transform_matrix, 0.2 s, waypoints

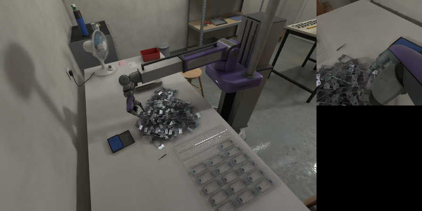R 726 241 114, -62 31 -72, 64 74 -22, 14, tips 15 23 122, 15 71 123, 7 32 70, -8 29 64, -17 31 56. Base. Camera 736 954 819, -12 -73 -68, -97 24 -9
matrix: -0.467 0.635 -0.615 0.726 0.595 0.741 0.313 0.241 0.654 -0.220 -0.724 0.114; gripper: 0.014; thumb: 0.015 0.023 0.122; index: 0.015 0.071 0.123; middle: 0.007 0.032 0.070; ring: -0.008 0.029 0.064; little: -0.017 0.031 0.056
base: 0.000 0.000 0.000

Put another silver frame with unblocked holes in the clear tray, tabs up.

matrix: -0.487 0.647 -0.587 0.731 0.642 0.721 0.262 0.245 0.593 -0.249 -0.766 0.117; gripper: 0.000; thumb: 0.016 0.033 0.120; index: 0.016 0.061 0.122; ring: -0.009 0.029 0.063; little: -0.017 0.031 0.057
